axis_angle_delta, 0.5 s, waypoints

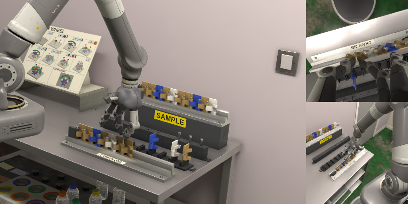R 511 -43 126, 2 9 -100, 8 99 9, 10, tips 0 -18 175, 30 102 174, 0 16 178, -30 99 175. Base. Camera -623 -1369 775, 66 69 -29, 74 -67 8

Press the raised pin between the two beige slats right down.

position: -0.4 -1.4 2.0; rotation: 1.00 -0.02 0.00 5.7; gripper: 1.6; thumb: 0.0 -0.3 0.1; index: 0.0 1.2 -0.8; middle: 0.0 0.3 0.0; ring: 0.0 1.9 -1.2
base: 0.0 0.0 0.0
